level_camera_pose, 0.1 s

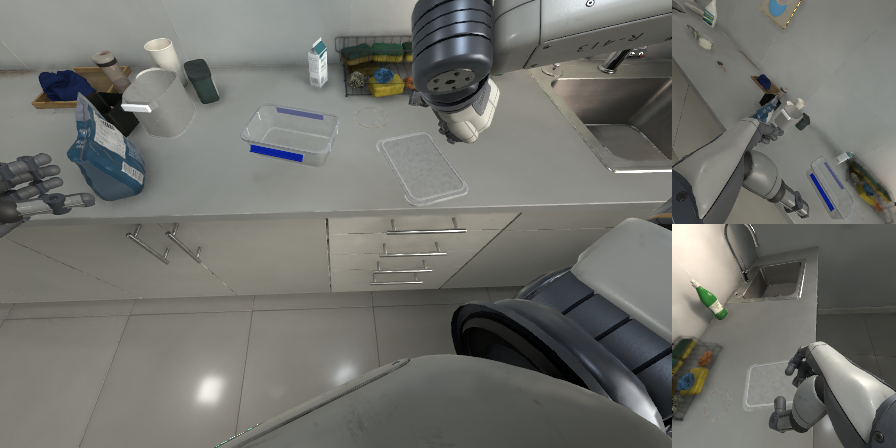R 162 248 373, -17 69 70, 96 27 -4, 20, tips 16 21 107, 17 68 107, 6 44 74, -10 40 66, -21 39 60. L -329 230 204, 57 31 76, 81 -10 -57, 96, tips 15 12 123, 21 -106 124, 4 -106 125, -13 -107 122, -28 -104 102. Camera 1306, 0 85 53, 100 0 0
R540562343483569570596527496020t500500500i500500500m500500500r500500500l500500500 L418557301557531576581490443096t500500500i500500500m500500500r500500500l500500500

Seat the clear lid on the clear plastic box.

R542565342483571569592537484018t501503499i500501501m500500501r500500501l500500499
